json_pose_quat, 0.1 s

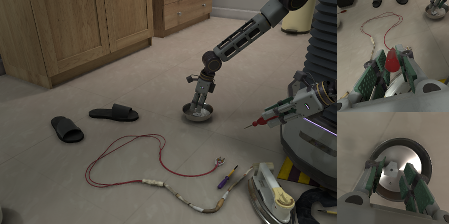R 359 -577 71, 17 -19 -97, -75 -67 0, 41. L 437 -65 289, 38 -66 -64, -86 -50 0, 23. Camera 1084 489 756, -41 -77 -49, -88 48 -2
{"right": {"position": [0.359, -0.577, 0.071], "rotation": [0.052, 0.905, -0.405, 0.117], "gripper": 0.041}, "left": {"position": [0.437, -0.065, 0.289], "rotation": [0.210, 0.786, -0.452, 0.366], "gripper": 0.023}}

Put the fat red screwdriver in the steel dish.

{"right": {"position": [0.360, -0.576, 0.092], "rotation": [0.051, 0.905, -0.405, 0.117]}, "left": {"position": [0.437, -0.064, 0.289], "gripper": 0.000}}
